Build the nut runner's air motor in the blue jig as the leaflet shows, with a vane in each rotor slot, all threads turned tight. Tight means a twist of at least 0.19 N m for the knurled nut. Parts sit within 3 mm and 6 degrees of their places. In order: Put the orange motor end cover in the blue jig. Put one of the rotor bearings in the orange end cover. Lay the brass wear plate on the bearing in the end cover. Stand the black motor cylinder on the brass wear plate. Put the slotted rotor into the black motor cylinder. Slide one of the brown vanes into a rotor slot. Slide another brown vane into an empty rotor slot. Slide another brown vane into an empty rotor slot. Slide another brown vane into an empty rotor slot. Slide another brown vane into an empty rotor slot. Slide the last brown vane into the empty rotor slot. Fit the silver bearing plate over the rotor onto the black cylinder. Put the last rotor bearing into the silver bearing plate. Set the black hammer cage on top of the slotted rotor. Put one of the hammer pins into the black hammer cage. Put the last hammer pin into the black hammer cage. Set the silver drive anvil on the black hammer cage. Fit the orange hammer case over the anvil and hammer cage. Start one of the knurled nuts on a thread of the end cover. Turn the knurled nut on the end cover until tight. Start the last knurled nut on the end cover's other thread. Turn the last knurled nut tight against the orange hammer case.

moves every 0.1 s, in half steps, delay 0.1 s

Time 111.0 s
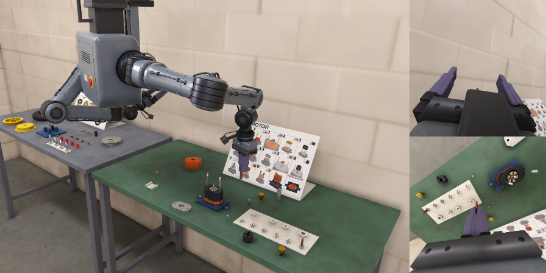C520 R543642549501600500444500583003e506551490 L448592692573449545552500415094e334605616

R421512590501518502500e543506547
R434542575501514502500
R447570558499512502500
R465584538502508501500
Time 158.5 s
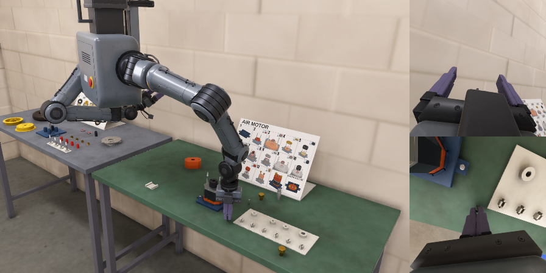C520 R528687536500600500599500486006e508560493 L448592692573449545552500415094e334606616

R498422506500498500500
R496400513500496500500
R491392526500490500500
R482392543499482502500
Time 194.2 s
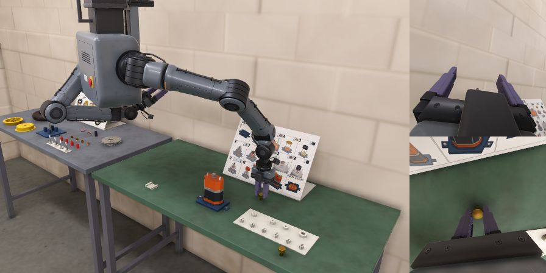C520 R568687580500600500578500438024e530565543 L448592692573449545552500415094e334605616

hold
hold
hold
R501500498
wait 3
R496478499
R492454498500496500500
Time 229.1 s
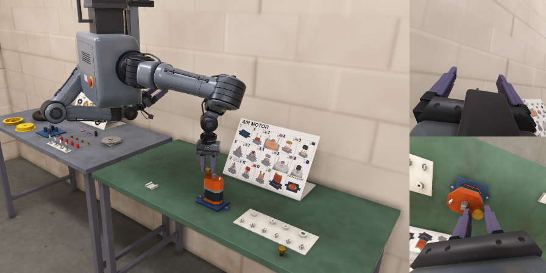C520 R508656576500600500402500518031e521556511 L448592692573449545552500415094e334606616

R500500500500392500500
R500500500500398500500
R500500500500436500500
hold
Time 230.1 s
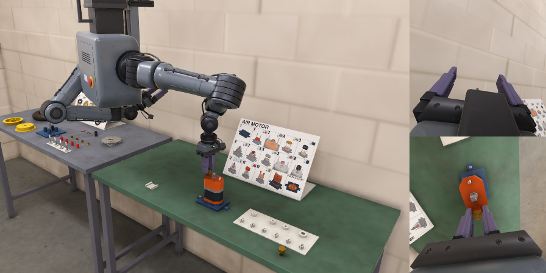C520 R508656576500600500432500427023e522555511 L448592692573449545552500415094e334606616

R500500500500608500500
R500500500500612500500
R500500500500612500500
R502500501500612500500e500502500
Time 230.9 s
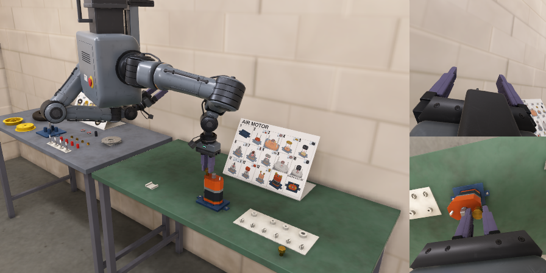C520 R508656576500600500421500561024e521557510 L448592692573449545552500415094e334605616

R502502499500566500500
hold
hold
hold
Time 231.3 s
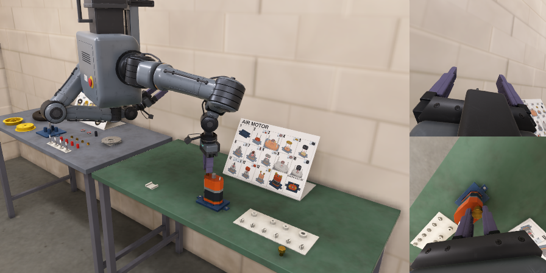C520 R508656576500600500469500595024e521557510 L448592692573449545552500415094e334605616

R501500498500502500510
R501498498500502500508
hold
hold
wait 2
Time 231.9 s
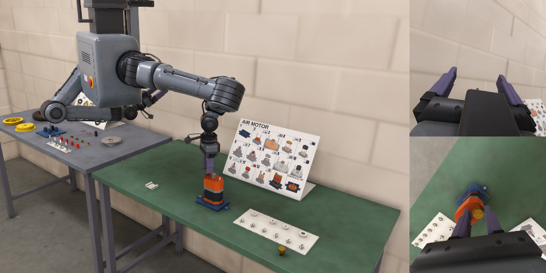C520 R508656576500600500470500595032e521557510 L448592692573449545552500415094e334605616

hold
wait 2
R501480498500498500500
R504462493500496500509
R514464479500484500500
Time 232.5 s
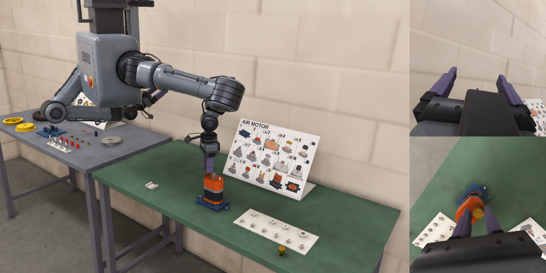C520 R508654576500600500470500595031e520557509 L448592692573449545552500415094e334605616

R528478460498468499500
R543494435498450499500
R557504416500436500500
R563514407500428500500
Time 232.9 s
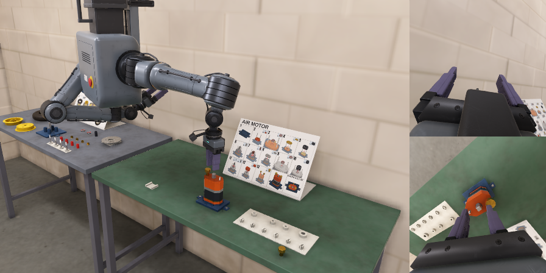C520 R515649567500600500448500585040e514553500 L448592692573449545552500415094e334605616

R566520404500424500500
R566526404500422500500
R567530402501422498500
R567532400501422498500
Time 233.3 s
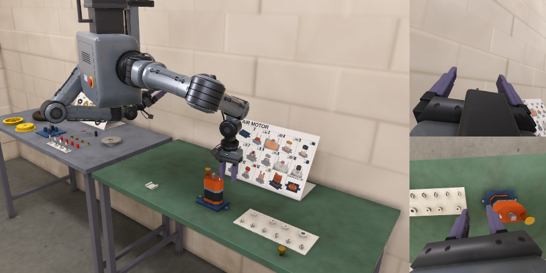C520 R530653547500600500410499544040e503552487 L448592692573449545552500415094e334605616

R567532400498422499500
R567534402498422499500
R566538404501422498500
R566540404501422498500
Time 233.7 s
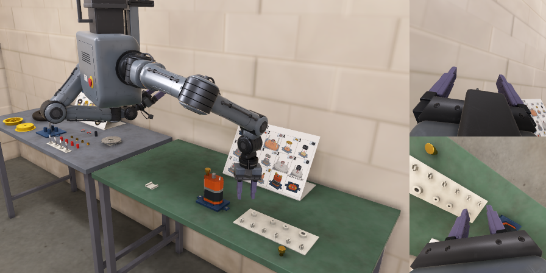C520 R546661525499600500401499486040e499552484 L448592692573449545552500415094e334605616

R566542404499424498500e528510520
R565546406499424498500e539510532
R564548410500426500500
R557546420500434500500
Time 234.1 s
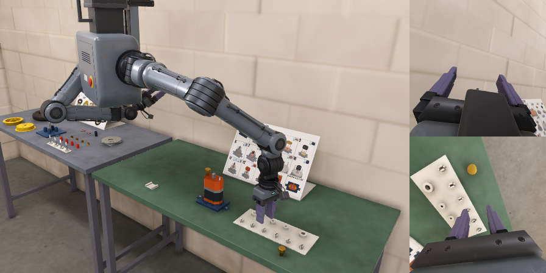C520 R561670504500600500425500434040e505554489 L448592692573449545552500415094e334605616

R545546434499444498500
R531540457499462498500
R517530478500480500500
R508516494500492500500
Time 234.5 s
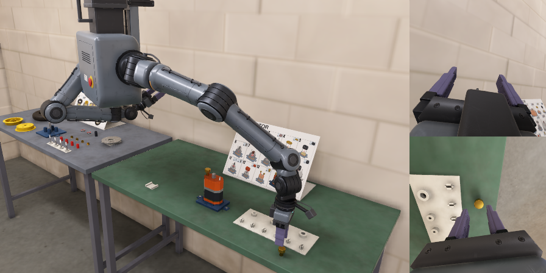C520 R571680490500600500458500409040e513562500 L448592692573449545552500415094e334605616

R502506499
hold
hold
hold
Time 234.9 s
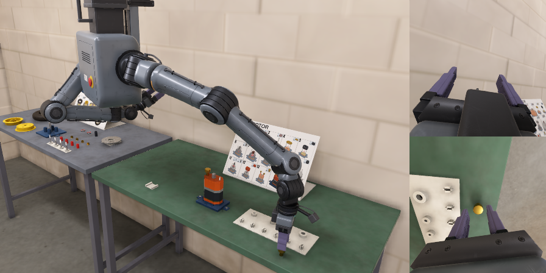C520 R572682489500600500461500408040e514564502 L448592692573449545552500415094e334605616

hold
hold
R498512499
R498524501499500498500
R498524501
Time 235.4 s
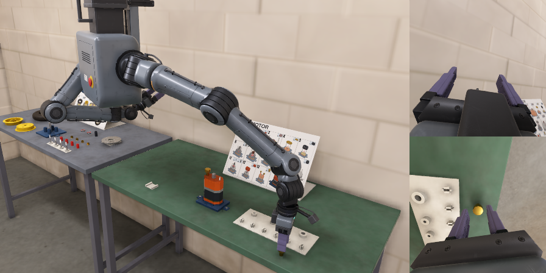C520 R572684488500600500461500408040e515565502 L448592692573449545552500415094e334605616

R499518502500500500460
R500510500
R500506500
R501502498
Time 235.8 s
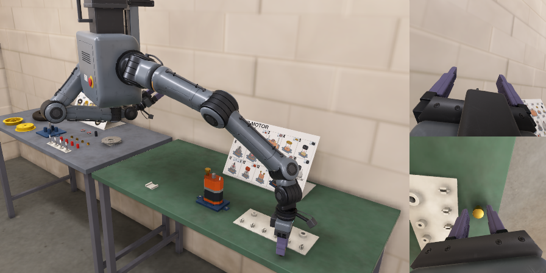C520 R572687489500600500461500408040e515567504 L448592692573449545552500415094e334605616

hold
hold
hold
R496486507500494500500
R489470516500486500500
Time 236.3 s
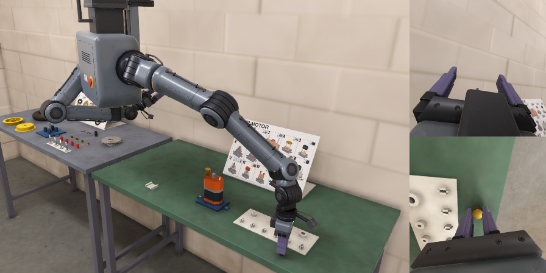C520 R572687489501600500461500408023e515568504 L448592692573449545552500415094e334605616

R480458534500470500500
R466456555500452500500
R452454576499436502500e461460452
R445452586499428502500e458470455
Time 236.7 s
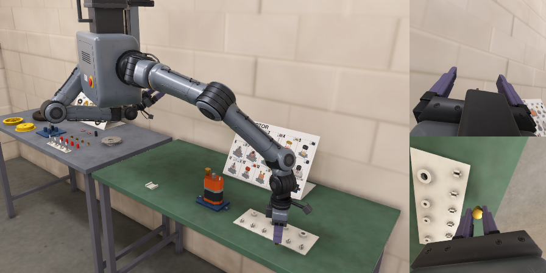C520 R569680494501600500477500403023e511558496 L448592692573449545552500415094e334605616

R446450591501424502500
R445452593501420502500
R443454592500420500500
R443456594500420500500
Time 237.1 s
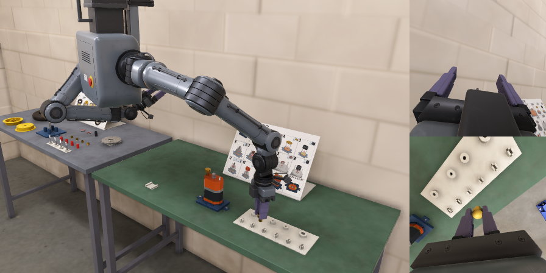C520 R554668515501600500540499408023e503553487 L448592692573449545552500415094e334605616

R443458594499420502500
R445458595499420502500
R443460594499420502500
R441462594499420502500
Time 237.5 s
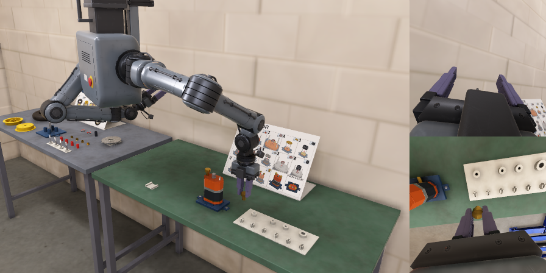C520 R541658536501600500586498449023e502551486 L448592692573449545552500415094e334605616

R443466594501420502500
R446470591499422502500e544494537
R451480580499434502500e546492544
R462490562499448502500e540494542
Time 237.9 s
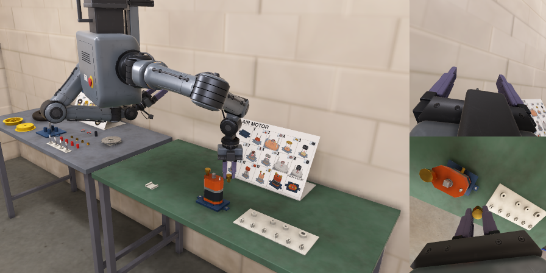C520 R528651556501600500600499509023e509551492 L448592692573449545552500415094e334605616

R474502541500466500500
R486510521500482500500
R493508509502492501500
hold
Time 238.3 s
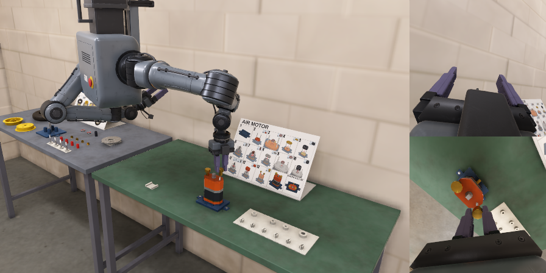C520 R521651566501600500593499537023e515551500 L448592692573449545552500415094e334606616

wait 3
R500500500
hold
hold
R500502500499500502500
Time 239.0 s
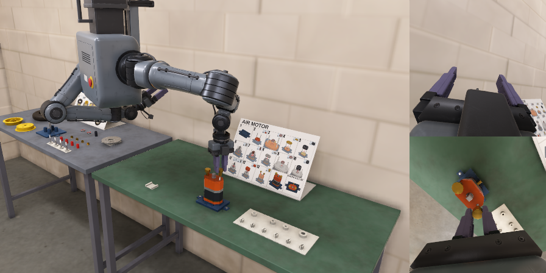C520 R521651566501600500593499537023e515551500 L448592692573449545552500415094e334606616

R502506501
R502510501
R500510500
R500510500
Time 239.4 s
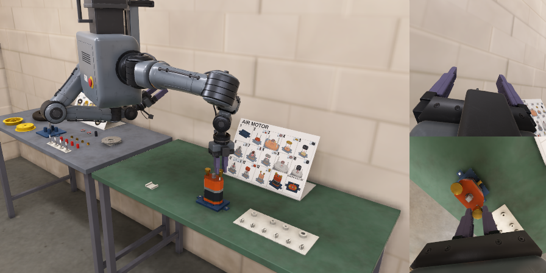C520 R521653566500600500593500537023e515551500 L448592692573449545552500415094e334606616

R501510498
R500510500
R500510500
R500508500
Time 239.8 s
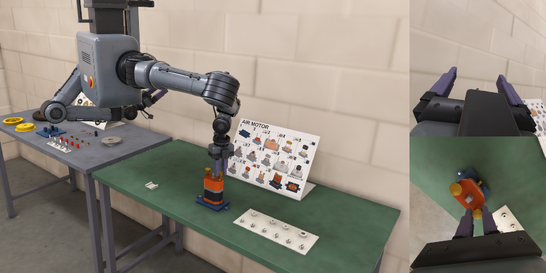C520 R521655566500600500593500537023e515552501 L448592692573449545552500415094e334606616

hold
hold
R502502501500546500500
R500502500498592499500
R500502500498608499500
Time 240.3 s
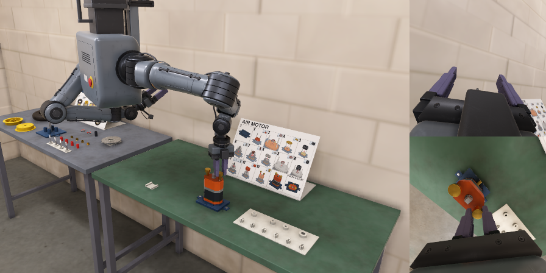C520 R521655566499600500597501524023e515552501 L448592692573449545552500415094e334606616

R502502501500610500500e500500500
R502502501501612498500
R502502501499612498500
R502502501500610500500
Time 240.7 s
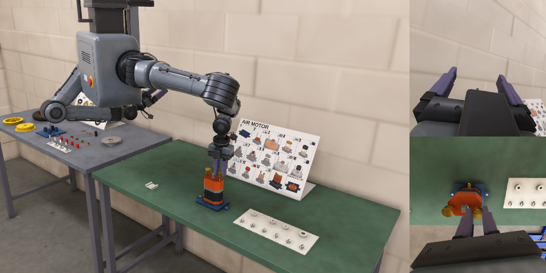C520 R521655566500600500583500445023e515553501 L448592692573449545552500415094e334605616

R502502499501610498500
R502502499499612498500e501500502
R502502499498612499500
R502502499498610499500
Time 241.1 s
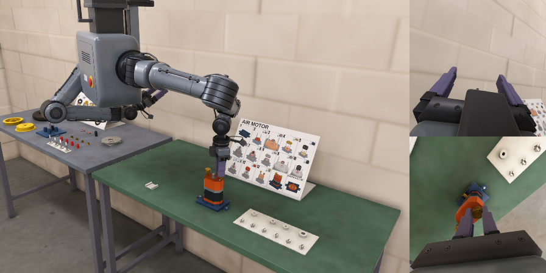C520 R521655566500600500514500401023e515554500 L448592692573449545552500415094e334605616

R502502499498610499500
R502502499498610499500
R501502498498610499500e502500501
R501502498498612499500
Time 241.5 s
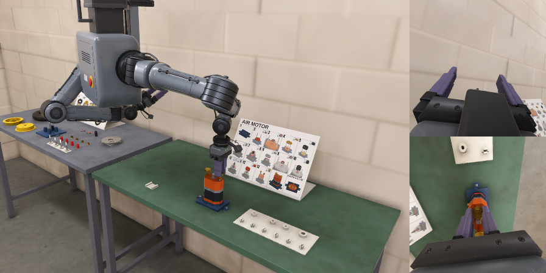C520 R521655566500600500444500417023e514555500 L448592692573449545552500415094e334605616

R501502498498612499500
R501502498500610500500
R501502498500610500500e500500500
R501502498500610500500
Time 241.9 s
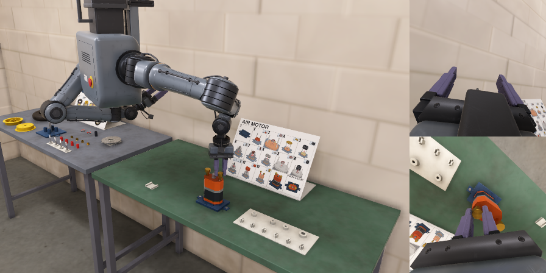C520 R521655566500600500400500497023e514555500 L448592692573449545552500415094e334605616

R501502498500610500500
R501502498500608500500
R501502498500610500510
R501502498500610500508e501496502
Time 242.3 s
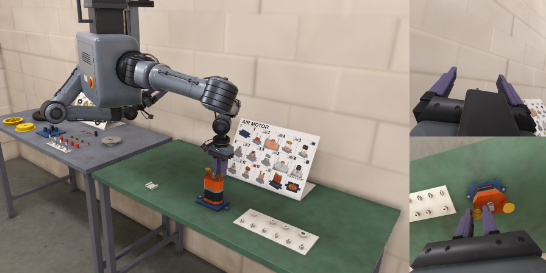C520 R521655566500600500431500572023e514556499 L448592692573449545552500415094e334606616

R501502498500602500500
R500502500500564500500
hold
R500500500
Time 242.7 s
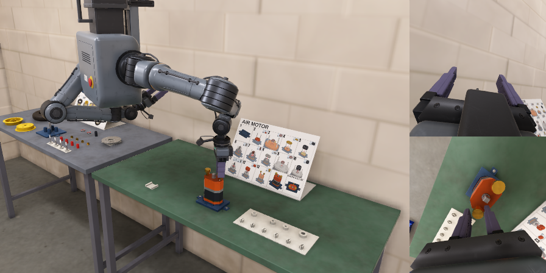C520 R521656566500600500493500600031e514556500 L448592692573449545552500415094e334605616

hold
hold
hold
R500500500500450500500
R500500500500402500500
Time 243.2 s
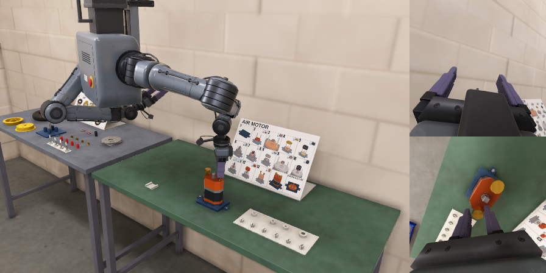C520 R521656566500600500494500600031e514556500 L448592692573449545552500415094e334605616

R500500500500386500500
R500500500500384500500
R500500500500384500500e503492503
R500500500500384500500
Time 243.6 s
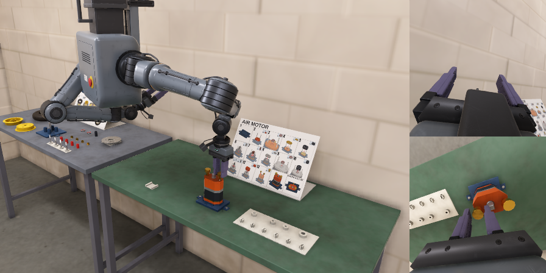C520 R521656566500600500423500564031e514556499 L448592692573449545552500415094e334605616

R502498501500382500500
R500500500500384500500
R498500499500384500500
R500500500500384500500e503496505
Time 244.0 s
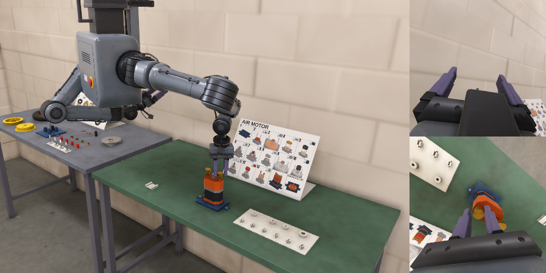C520 R521655566500600500402500480031e514555500 L448592692573449545552500415094e334605616

R500500500500384500500
R500500500500382500500
R500500500500384500500
R500500500500384500500e503492503
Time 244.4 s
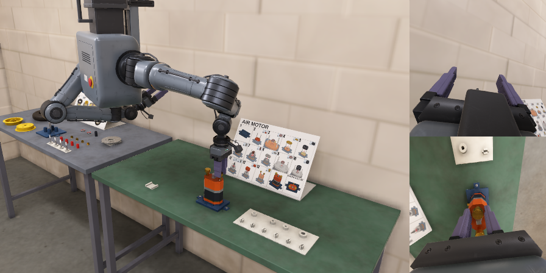C520 R521655566500600500454500411031e515554500 L448592692573449545552500415094e334605616

R500500500500384500500
R500500500500384500500
R500502500500384500500
R500500500500384500500
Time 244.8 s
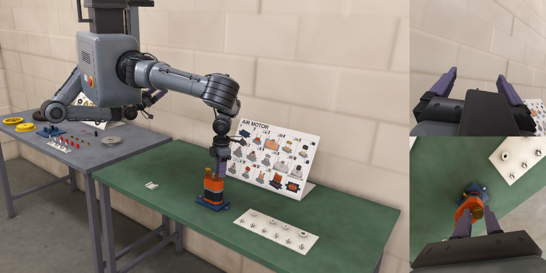C520 R521655566500600500540500409031e515554501 L448592692573449545552500415094e334605616

R500500500500382500500e502494501
R500500500500382500500
R500500500499384502500
R500500500499384502500e502496501
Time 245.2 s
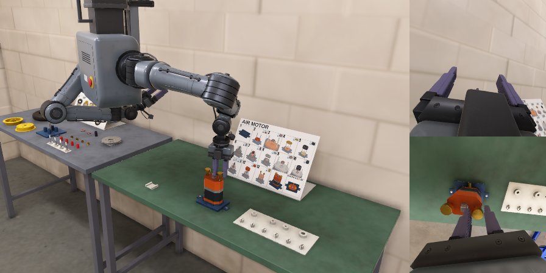C520 R521656566500600500597500475031e515553501 L448592692573449545552500415094e334606616

R500500500502384501500
R500500500502384501469e501490502
R500500500500384500500
R502498501500392500500
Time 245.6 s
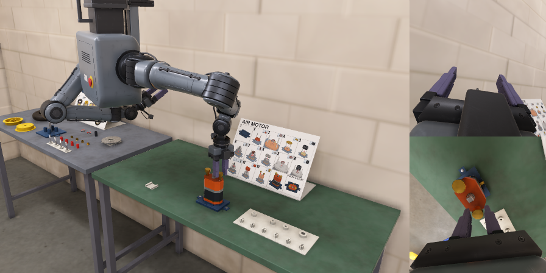C520 R521656565500600500581500559031e516552501 L448592692573449545552500415094e334605616

R500500500500432500500
R500500500500476500500
hold
hold
